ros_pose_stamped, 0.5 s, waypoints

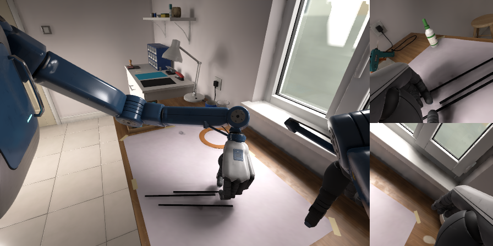R 778 -299 183, 0 0 -100, 100 0 0, 136, tips 21 -15 175, 30 148 177, 6 149 178, -18 150 173, -40 147 146. L 649 -43 13, -16 6 -99, 40 92 0, 4, tips 24 -48 155, 26 -85 156, 9 -62 105, -14 -57 94, -30 -56 85. Camera 342 -401 566, 35 79 -50, 91 -41 0
right_pose: {position: {x: 0.7776, y: -0.2993, z: 0.1827}, orientation: {x: -0.707, y: -0.707, z: 0.001, w: 0.001}}
right_gripper: {position: 0.1363}
right_thumb: {thumb_x: 0.0212, thumb_y: -0.0155, thumb_z: 0.1753}
right_index: {index_x: 0.0299, index_y: 0.1484, index_z: 0.1770}
right_middle: {middle_x: 0.0056, middle_y: 0.1491, middle_z: 0.1780}
right_ring: {ring_x: -0.0178, ring_y: 0.1497, ring_z: 0.1727}
right_little: {little_x: -0.0399, little_y: 0.1470, little_z: 0.1459}
left_pose: {position: {x: 0.6491, y: -0.0427, z: 0.0128}, orientation: {x: -0.205, y: -0.975, z: -0.016, w: 0.083}}
left_gripper: {position: 0.0044}
left_thumb: {thumb_x: 0.0244, thumb_y: -0.0476, thumb_z: 0.1547}
left_index: {index_x: 0.0255, index_y: -0.0850, index_z: 0.1562}
left_middle: {middle_x: 0.0090, middle_y: -0.0617, middle_z: 0.1051}
left_ring: {ring_x: -0.0140, ring_y: -0.0570, ring_z: 0.0937}
left_little: {little_x: -0.0303, little_y: -0.0555, little_z: 0.0846}

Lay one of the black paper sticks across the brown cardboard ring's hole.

right_pose: {position: {x: 0.7775, y: -0.2994, z: 0.1827}, orientation: {x: -0.707, y: -0.707, z: 0.001, w: 0.001}}
left_pose: {position: {x: 0.6501, y: -0.0395, z: 0.0013}, orientation: {x: -0.205, y: -0.975, z: -0.020, w: 0.082}}
left_gripper: {position: 0.0039}
left_thumb: {thumb_x: 0.0244, thumb_y: -0.0478, thumb_z: 0.1542}
left_index: {index_x: 0.0253, index_y: -0.0852, index_z: 0.1563}
left_middle: {middle_x: 0.0088, middle_y: -0.0618, middle_z: 0.1046}
left_ring: {ring_x: -0.0141, ring_y: -0.0564, ring_z: 0.0939}
left_little: {little_x: -0.0299, little_y: -0.0556, little_z: 0.0847}
